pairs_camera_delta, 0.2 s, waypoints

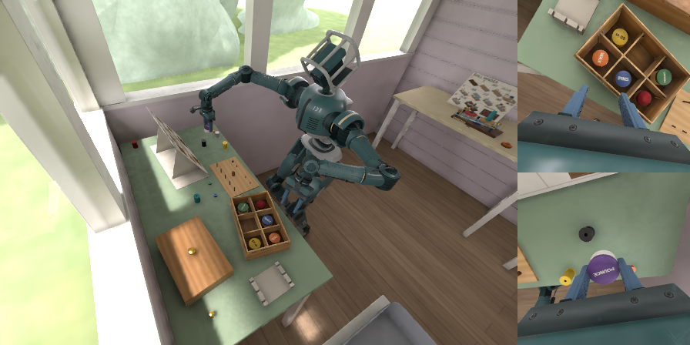R -315 -282 1458, -8 71 70, -61 -59 53, 49. L 132 142 1000, -34 84 43, -74 -52 43, 56. Base. Camera 949, 8 -71 -70

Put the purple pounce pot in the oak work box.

R: position x=+28 y=+32 z=-30 rotation rx=+0.2 ry=-1.9 rz=-1.8 grip=-10 | L: position x=+0 y=+0 z=+0 | base forward=+0 left=+0 turn_left=+0.0
